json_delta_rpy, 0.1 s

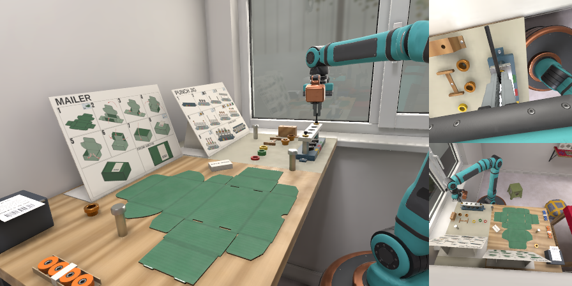R 361 -282 127, 0 0 -100, -100 0 0, 5. Camera 228 881 331, 46 -85 -27, -89 -46 -7

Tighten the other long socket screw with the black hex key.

{"arm": {"position": {"x": -0.8, "y": 0.4, "z": 0.0}, "rotation": {"roll": -0.3, "pitch": 0.0, "yaw": -4.3}, "grip": 0.00}}
